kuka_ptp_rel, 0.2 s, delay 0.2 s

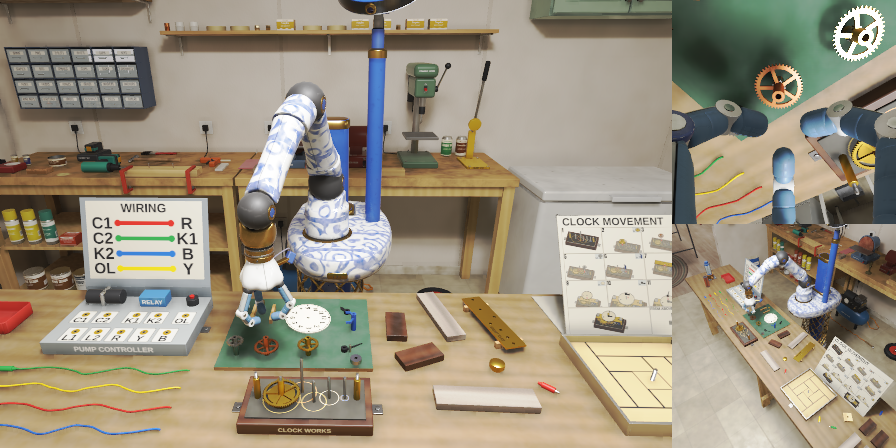R joints 8 34 -7 96 5 50 -42, 538 -112 110, 1 0 -100, 91 42 1, 28, tips 0 -22 133, 19 11 133, -19 11 133. Torso joints 579. Base. Camera 1315 72 651, -93 -3 -38, -3 100 0

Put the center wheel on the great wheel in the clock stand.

PTP_REL {A1 0.19, A2 0.64, A3 0.13, A4 0.17, A5 0.07, A6 -0.81, A7 -0.15}
